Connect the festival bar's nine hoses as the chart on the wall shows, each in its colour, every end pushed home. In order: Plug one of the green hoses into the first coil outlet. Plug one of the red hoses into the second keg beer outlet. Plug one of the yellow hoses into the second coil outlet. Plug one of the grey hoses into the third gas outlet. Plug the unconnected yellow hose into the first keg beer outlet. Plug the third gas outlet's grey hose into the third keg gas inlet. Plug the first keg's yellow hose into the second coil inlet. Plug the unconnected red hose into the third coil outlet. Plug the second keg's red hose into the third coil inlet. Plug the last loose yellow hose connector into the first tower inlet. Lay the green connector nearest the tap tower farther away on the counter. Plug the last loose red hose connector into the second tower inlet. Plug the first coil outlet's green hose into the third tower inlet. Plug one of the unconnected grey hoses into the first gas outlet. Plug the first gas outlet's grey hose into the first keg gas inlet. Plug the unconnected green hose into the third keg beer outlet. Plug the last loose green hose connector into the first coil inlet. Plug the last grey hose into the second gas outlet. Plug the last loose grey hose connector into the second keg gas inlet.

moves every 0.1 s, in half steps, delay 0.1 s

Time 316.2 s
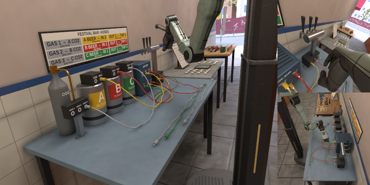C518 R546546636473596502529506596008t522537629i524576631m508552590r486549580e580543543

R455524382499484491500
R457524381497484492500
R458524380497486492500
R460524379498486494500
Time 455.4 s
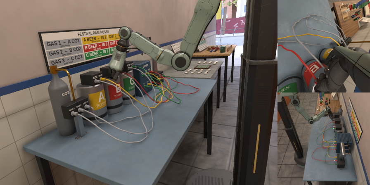C518 R463564541478577560461550423023t522527629i522586630m508553589r487548579e554545510

R505492494i500499500
R503490490
R505484487
R515480477
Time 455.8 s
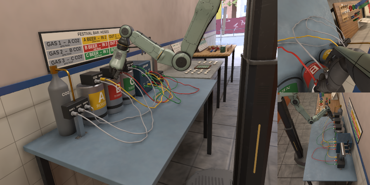C518 R464562539478577560461550423023t522527629i522585630m508553590r487548580e555545510

R530480466498500501500
R555486453498500504500
R575494447496500505500
R591504442495502506500
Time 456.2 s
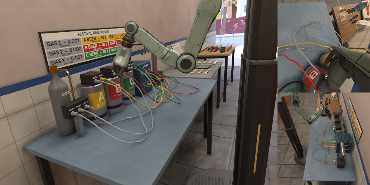C518 R473558530477577559460548422023t522527629i522585630m508553590r487548580e560547507

R600518444495502506500
R593546455498500501500
R578572469502500496500
R556582482504500492500
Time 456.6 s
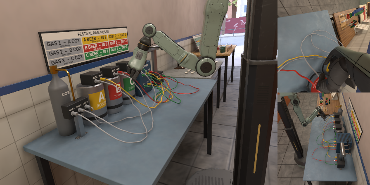C518 R493565519475577558458545421023t522527629i522585630m508553590r487548580e582553501

R537576490506500491500
R527560490503498493500
R525540487500498497500
R520520490
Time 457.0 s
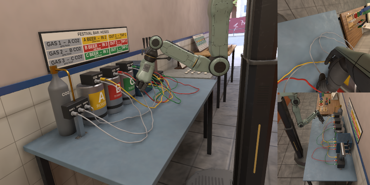C518 R501580517478577560461550422023t522527629i522585630m508553590r487548580e598554498

R513508493500500500500
R505504497
R502502499
hold
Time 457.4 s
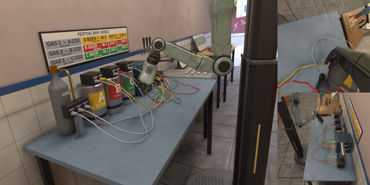C518 R504582516478577560461550423023t522527629i522585630m508553590r487548580e603553498

hold
R508492484t500496500i500504500
R516484467t499493504i499507504
R526476447t495490510i497509509
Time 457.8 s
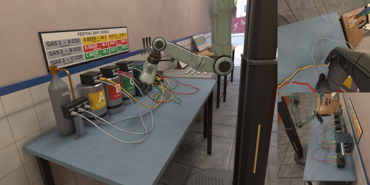C518 R505581513478577560461550422026t522525629i522587630m508553590r487548580e603553498

R534470431t496490515i498507513
R539464423t499492514i499506514
R540462422t502495510
R538466426i500504505
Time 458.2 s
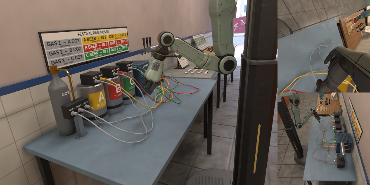C518 R513574498478576561461550423044t519513645i520598647m508553590r487548580e607553501

R532470435
R524478451t500499500
R516484467
R508492480t499499500
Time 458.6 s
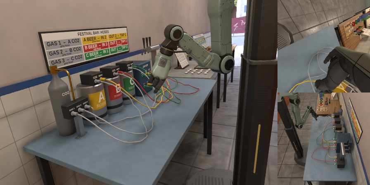C518 R519568485478576561461550423046t520511649i520601650m508553590r487548580e606553504

R505496489
hold
hold
hold
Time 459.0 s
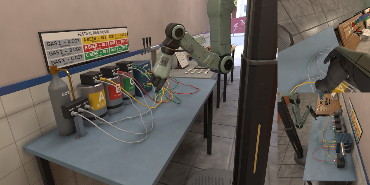C518 R520567483478577560461550423047t519511649i520601650m508553590r487548580e605553504

hold
hold
hold
hold
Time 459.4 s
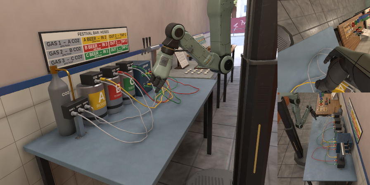C518 R520567483478577560461550422047t519511649i520601650m508553590r487548580e605553504

hold
hold
hold
hold
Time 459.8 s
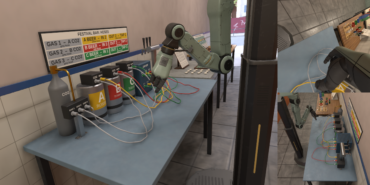C518 R520567483478577560461550422047t519511649i520601650m508553590r487548580e605553504

done
